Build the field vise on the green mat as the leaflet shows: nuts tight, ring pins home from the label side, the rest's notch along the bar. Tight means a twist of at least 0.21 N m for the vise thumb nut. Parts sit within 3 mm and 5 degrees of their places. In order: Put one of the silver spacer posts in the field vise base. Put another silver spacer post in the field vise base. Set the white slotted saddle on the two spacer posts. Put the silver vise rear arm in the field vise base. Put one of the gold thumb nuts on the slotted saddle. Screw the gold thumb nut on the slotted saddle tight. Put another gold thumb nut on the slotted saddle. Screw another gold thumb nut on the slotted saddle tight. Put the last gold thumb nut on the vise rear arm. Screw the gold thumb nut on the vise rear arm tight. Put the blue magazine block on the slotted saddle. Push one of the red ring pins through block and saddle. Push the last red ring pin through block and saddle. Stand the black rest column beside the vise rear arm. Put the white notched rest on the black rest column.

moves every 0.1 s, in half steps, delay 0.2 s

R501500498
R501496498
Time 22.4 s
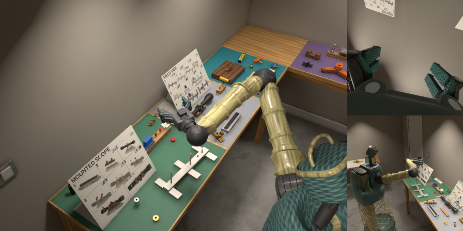C542 R500727518454507588412513453112e611716553

R501488498e500490500
R499478497e500478500
R499468497e500468500
R501460498e500462500
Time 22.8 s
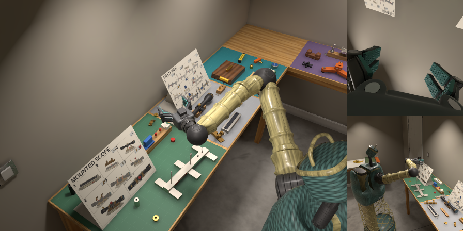C542 R500726519454507588412513453112e611715553

R501450498e500456500
R501448498e501454498
R498452499e501456498
R498458499e500460500
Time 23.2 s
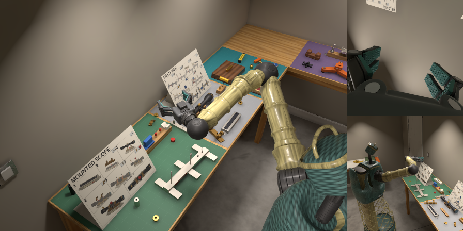C542 R500715518454507588412513453112e611705553

R501462498e500462500
R501464498e500462500
R501460498e500462500
R501458498e500460500
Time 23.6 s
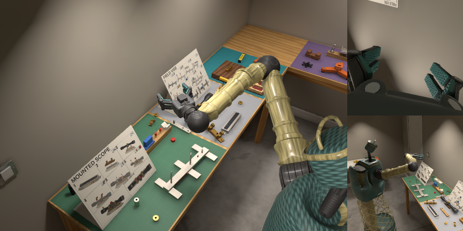C542 R500707518454507588412513453112e611698553

R501458498e500458500
R501460498e500458500
R499458497e500460500
R498460499e500462500
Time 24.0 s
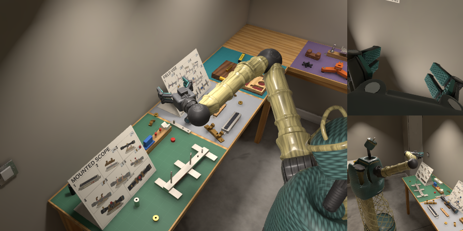C542 R500698518454507588412513453112e612689553

R500462500e500462500
R501460498e500460500
R501460498e500460500
R499460497e500460500
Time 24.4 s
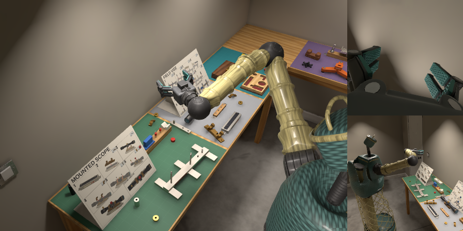C542 R500690519454507589412513453112e612681553

R499462497e500462500
R501462498e500464500
R501462498e499464502
R501460498e499460502
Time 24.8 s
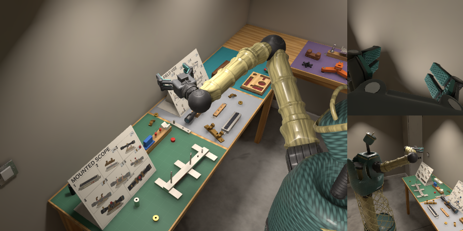C542 R500682518454507588412513453112e611672553

R499464497e497458501
R499470497e497462501
R501480498e500476500
hold
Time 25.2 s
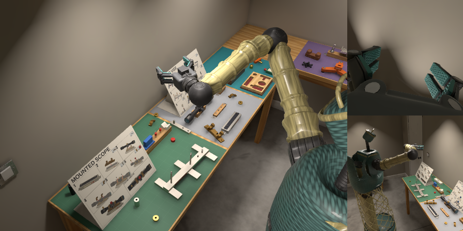C542 R500674518454507588412513453112e611664553

R500498500
hold
hold
hold
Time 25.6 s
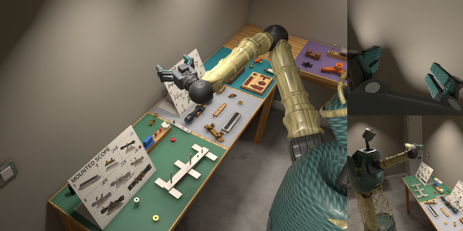C542 R500672519454507588412513453112e611661553

R490502497504496484460
R477510497507490465460
R463516496509484446460
R457520495510480435460
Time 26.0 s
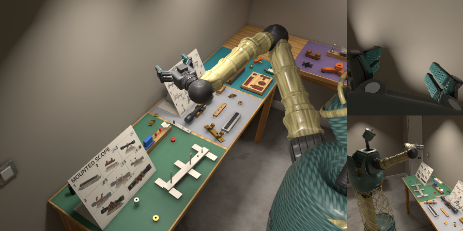C542 R499673518453509588415521452102e611660553

R454520493513476430500
R454522493514474428500
R453524495515472426500
R453524495514470428500
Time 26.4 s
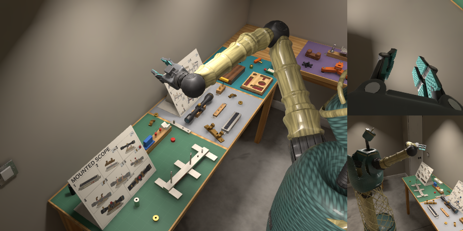C542 R490678518449526582443561445052e610655550

R453522495513466430500
R453522495513464430500
R453522495513460434500e475476482
R454522493512456436500e475484487
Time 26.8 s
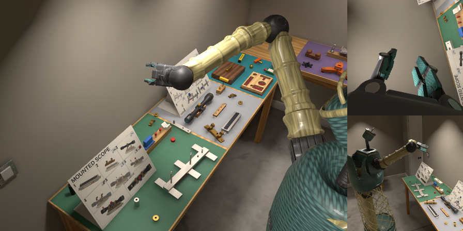C542 R479683517450545574496584446052e606646545

R453524495511452438500
R453524495512450440500
R453524495510446444500
R454524493509444446500
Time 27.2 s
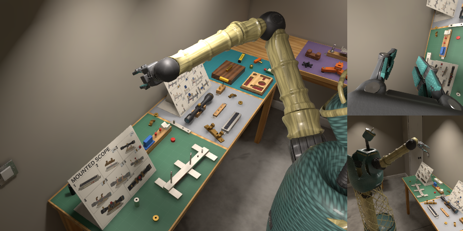C542 R469688517453562563551577462052e600641541

R454522496508442447500e467504494
R454522496508438452500
R454524496506436455500
R454524496507434458500
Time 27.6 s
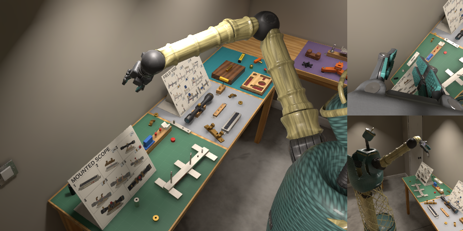C542 R459693516458576549586550496052e593640538

R453522495505432462500
R454522493504430463500
R455524494503430465500
R456522497501432469500
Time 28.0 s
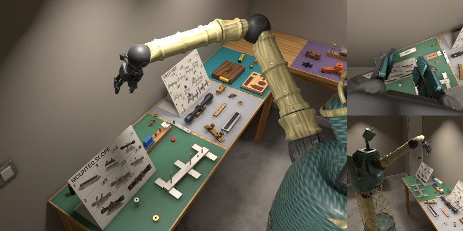C542 R447699515464588530585518549052e582643536

R465518497500442475500
R472514497501454480500
R480508496500466487500
R486506497501476489500
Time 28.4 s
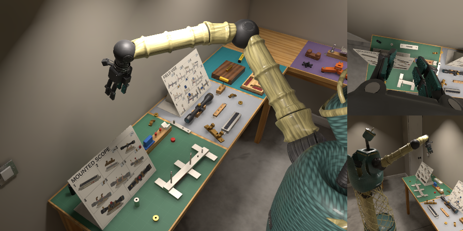C542 R440703514471594517562504578052e574646535

R492502498501484494500
R495502497499490497500
hold
hold
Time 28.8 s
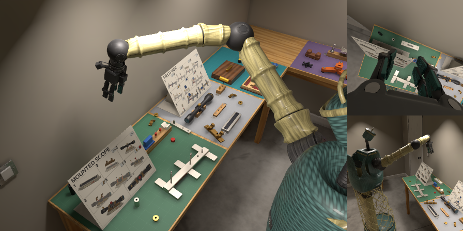C542 R437704514475596513548500588052e568649533

hold
hold
R499498497501500498500
hold
R501500498
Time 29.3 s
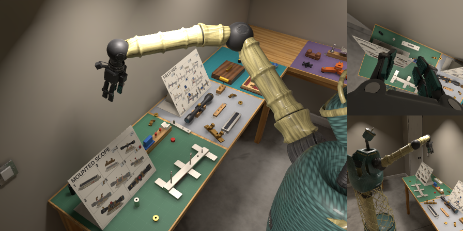C542 R437704514475596513547500588052e568649533

hold
hold
hold
R500498496
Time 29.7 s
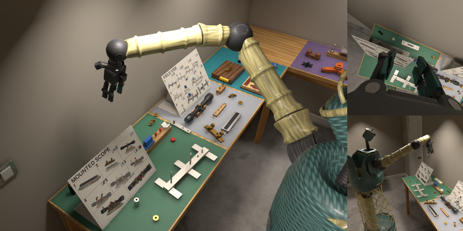C542 R436704514476596513547500588052e568649533

hold
hold
hold
R501498498 B500500496
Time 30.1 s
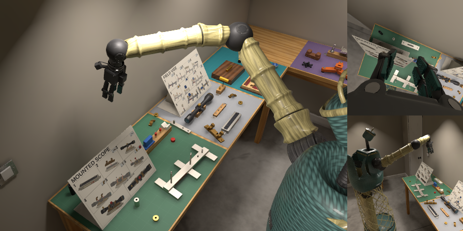C542 R436704514476596513547500588052e568649533

B500500484
B500500467
R506498506 B500500451
R510498507499500502500 B500500440
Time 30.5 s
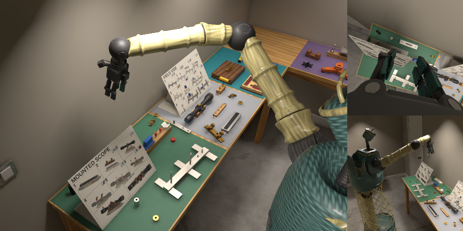C542 R441704519477596514550499587052e571649534

B500500435
B500500434
B500500439
B500500448
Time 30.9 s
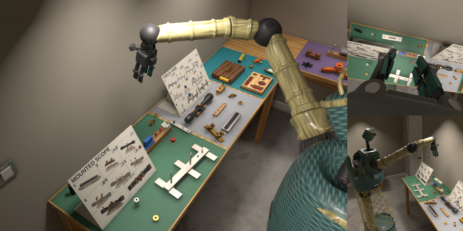C542 R475704557479596518567500575052e607649544

B500500462
B500500480
R493500496 B504500494
R489500492 B515500500
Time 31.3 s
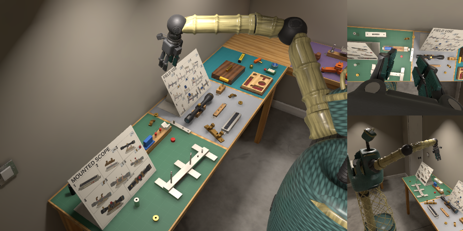C542 R497704574481596520574500567052e625649546

B528500501
B539500501
B546500501
B549500500
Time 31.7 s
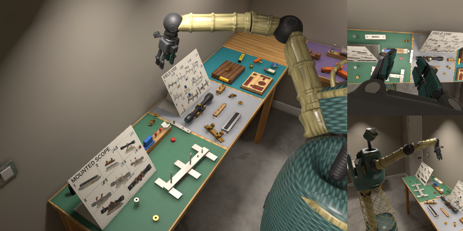C542 R489703577481596521575500567052e621649549

B546500500
B538500501
B526500501
hold
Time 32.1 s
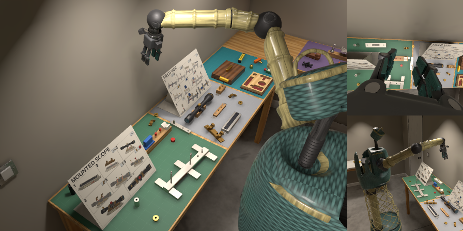C542 R471705588482596520575500567052e603649559

B503500508
B501500521
B500500535
R487504495 B499500548
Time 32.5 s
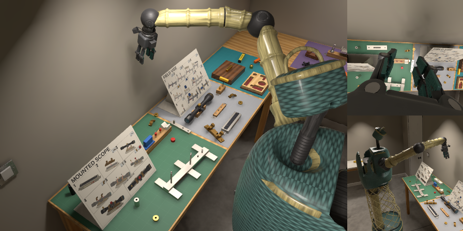C542 R463703586481596520573501569052e593649562

R488502493 B499500559
B499500567
B500500572
R502498496 B500500574
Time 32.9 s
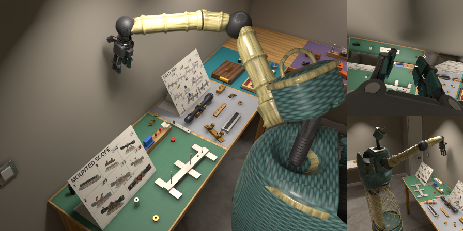C542 R435704563479596517562500578052e572649559

R496502498 B500500572
B500500568
B500500560
B500500550
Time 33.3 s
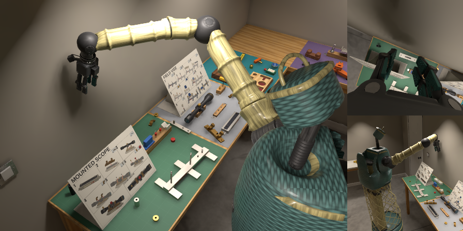C542 R402704522476596512544500590052e537649548

R506496501 B500500537
R504500505 B500500522
R503500506
R503498506
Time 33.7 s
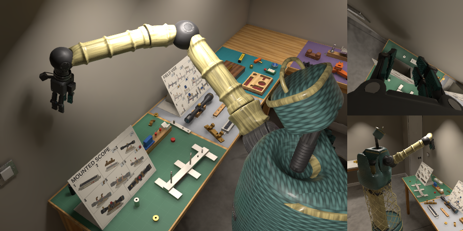C542 R387704493474596509532500595052e515649535

hold
hold
hold
R501516498501514498500
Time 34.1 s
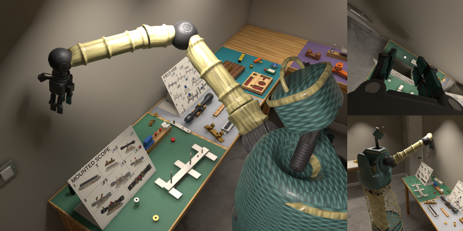C542 R387704493474596508531500595052e513649535

R504538502500530496500
R504568502501544494500
R504590502502552492500
R504604500502556492500
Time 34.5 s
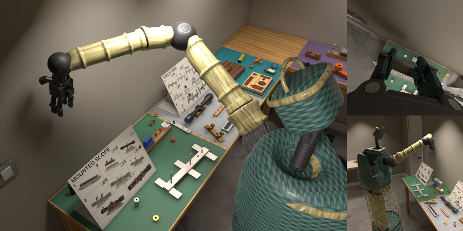C542 R387709493477597512545499589052e511649534

R505606503503558495500
R507606504505556496500
R506606501507556495500
R505608498509556496500
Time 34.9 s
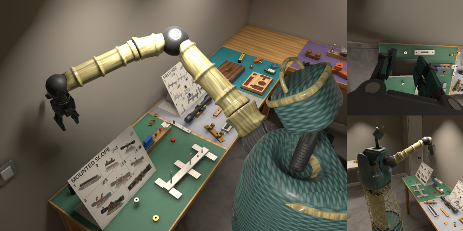C542 R388732494490597520578495563052e504652529

R504608497510556499500
R506606501512556499500
R507604504512556499500
R505604503515556501500e449540452
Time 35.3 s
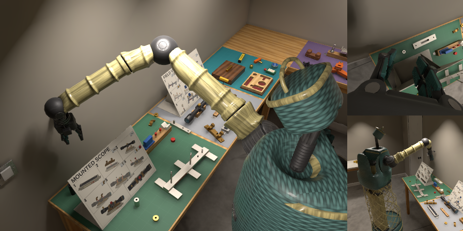C542 R389756495503596528596490525052e493658521

R505606503517554502500e448544449
R504606500519552503500
R506606501520552504500
R508604502520552504500
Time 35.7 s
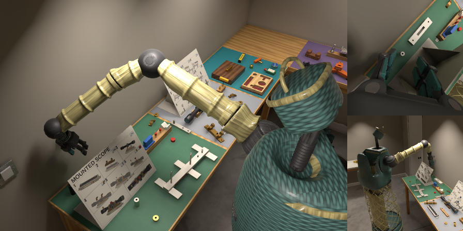C542 R390779496516592534598490482052e482667511

R505598503519548503500
R504578502517538502500
R504560502512526502500
R503540499508516502500
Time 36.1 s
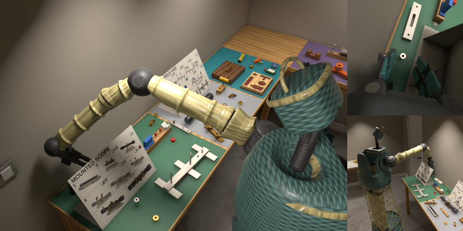C542 R390801496529588539584496446052e472682501

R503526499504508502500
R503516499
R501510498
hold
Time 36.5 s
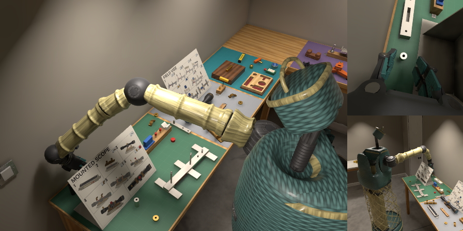C542 R391810496532586540578500437052e468691496

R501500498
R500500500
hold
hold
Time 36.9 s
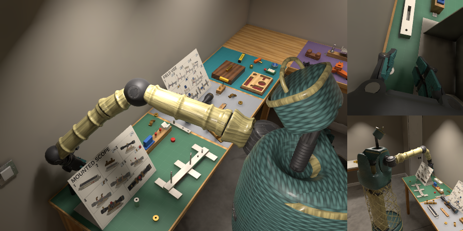C542 R391811496532586540578500438052e468692496

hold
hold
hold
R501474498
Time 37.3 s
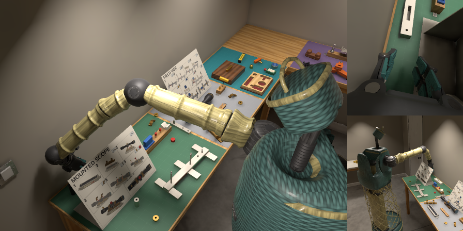C542 R391811496532586540578500438052e468692496

R501446498
R499418497497494501500
R499404497494484499500e523432517
R496408498484464496500e529432527
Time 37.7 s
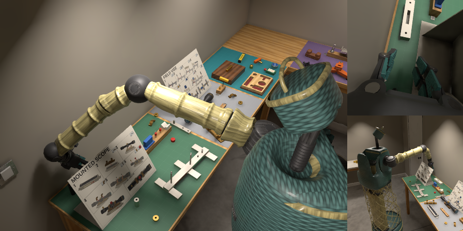C542 R391801496531586540579500439052e470685498

R495428497476446494500e535446544
R492460498474436493500
R492486498472432494500
R493498496473430495500
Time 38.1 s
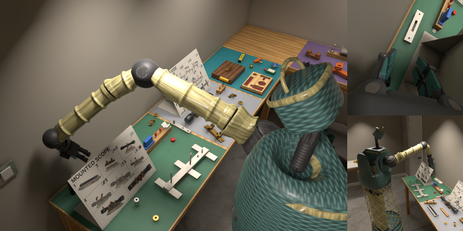C542 R390786496521590537594492466052e476674504

R493498496477428497500
R495498497480426499500
R493496496481426501500
R493496496485426503500
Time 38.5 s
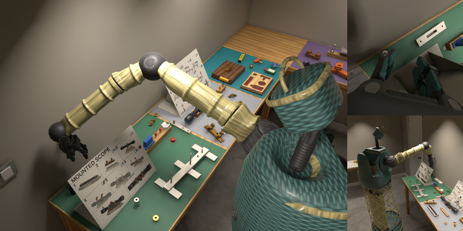C542 R388785495507596528597487521052e482673515

R493498496486424504500
R493498496490424506500
R495500497494424508500
R493510496495424509500
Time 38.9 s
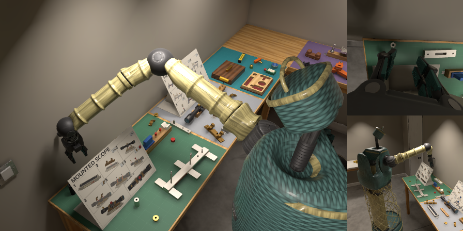C542 R386785495492598517570493571052e490675526

R493528496496430512500
R496562498497448510500
R500586500497470505500
R501584498499486502500
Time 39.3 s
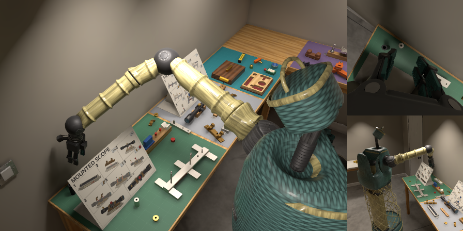C542 R385791494477597506521499598052e496682536

R501566498
R501544498
R503528499
R501516498
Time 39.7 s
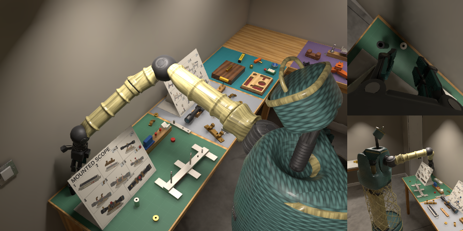C542 R385806494476597504515499599052e493689535

R501512498
R501506498
hold
R501498498
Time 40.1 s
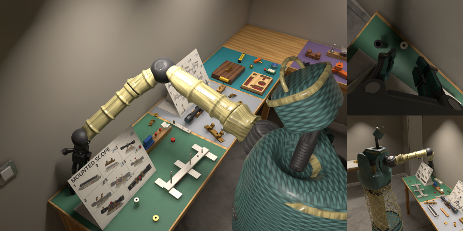C542 R385809494476597504515500599052e492690534

hold
R500500500
hold
hold
hold
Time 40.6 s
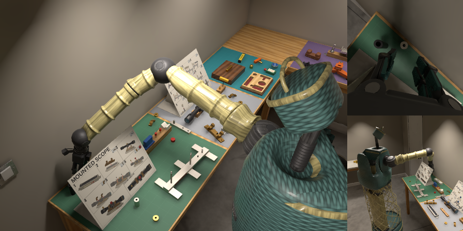C542 R385809494476597504515500599052e492691534

R488514496
R473530495
R464546492
R459550492
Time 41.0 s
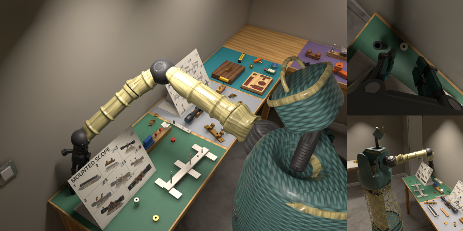C542 R383811494476597504515500599052e491691533

R467548494
R477544497
R487540500
R491536500
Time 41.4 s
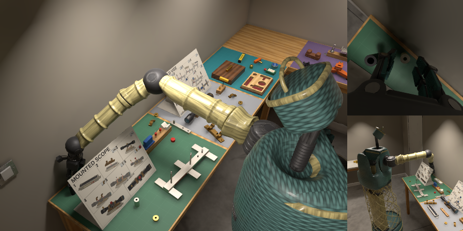C542 R375822493476597504515500599052e484700527

R490530501
R490528501
R490520501
R490514501
